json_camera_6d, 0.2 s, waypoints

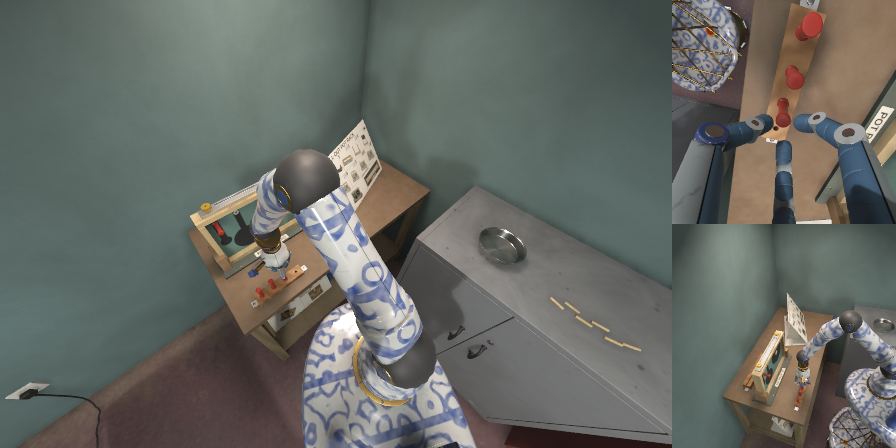R -198 162 804, -1 62 78, -43 -71 56, 25, tips 0 -21 146, 18 10 147, -18 10 147. Base. Camera 834, 0 -63 -78
{"arm": {"position": [-0.198, 0.162, 0.804], "rotation": [-0.902, 0.333, -0.276, -0.433, -0.708, 0.558], "gripper": 0.025, "thumb": [0.000, -0.021, 0.146], "index": [0.018, 0.010, 0.147], "middle": [-0.018, 0.010, 0.147]}, "base": [0.000, 0.000, 0.000]}

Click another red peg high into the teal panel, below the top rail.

{"arm": {"position": [-0.196, 0.182, 0.829], "rotation": [-0.902, 0.332, -0.276, -0.432, -0.708, 0.559], "gripper": 0.025, "thumb": [0.000, -0.020, 0.146], "index": [0.018, 0.010, 0.147], "middle": [-0.019, 0.011, 0.147]}, "base": [0.000, 0.000, 0.000]}
